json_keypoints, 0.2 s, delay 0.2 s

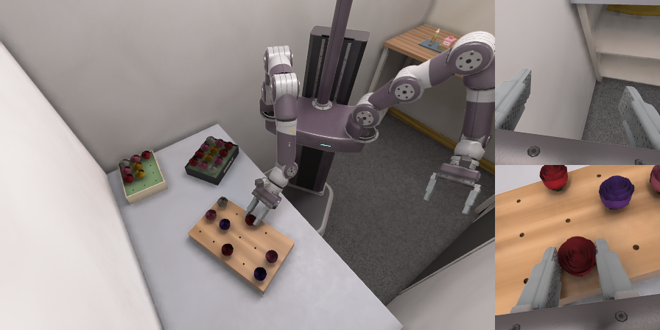R 536 -102 75, 76 -30 -58, -37 -93 0, 38. L 303 484 175, 75 -8 -65, -40 -85 -35, 94. Base. Camera 929 93 904, -57 -29 -77, -39 92 -5
{"right": {"points": [445.5, -65.9, 144.9, 547.1, -75.1, 75.4, 525.5, -129.3, 75.4]}, "left": {"points": [213.3, 493.6, 254.0, 280.9, 435.7, 155.4, 326.0, 532.4, 195.5]}, "base": [0.0, 0.0, 0.000]}

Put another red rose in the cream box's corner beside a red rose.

{"right": {"points": [446.0, -67.2, 172.5, 547.0, -78.2, 103.1, 526.7, -129.0, 103.1]}, "left": {"points": [213.2, 493.6, 253.9, 280.9, 435.8, 155.3, 326.0, 532.5, 195.5]}}
